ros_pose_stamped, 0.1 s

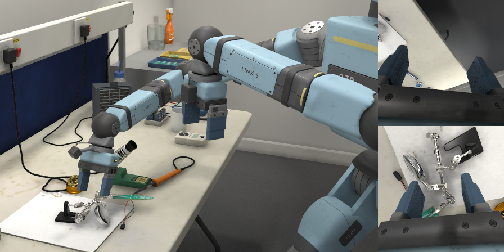R 724 -351 81, 30 24 -92, 62 -78 0, 60. L 590 -16 360, 0 0 -100, 0 100 0, 94. Camera 1138 909 747, -46 -82 -34, -88 47 4
right_pose: {position: {x: 0.7241, y: -0.3514, z: 0.0807}, orientation: {x: -0.926, y: -0.322, z: -0.185, w: 0.067}}
right_gripper: {position: 0.0601}
left_pose: {position: {x: 0.5898, y: -0.0158, z: 0.3596}, orientation: {x: 0.000, y: 1.000, z: 0.000, w: 0.000}}
left_gripper: {position: 0.0940}

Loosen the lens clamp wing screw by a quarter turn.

right_pose: {position: {x: 0.7241, y: -0.3514, z: 0.0777}, orientation: {x: -0.926, y: -0.322, z: -0.185, w: 0.066}}
right_gripper: {position: 0.0201}
left_pose: {position: {x: 0.5899, y: -0.0157, z: 0.3596}, orientation: {x: -0.001, y: 1.000, z: 0.000, w: 0.000}}
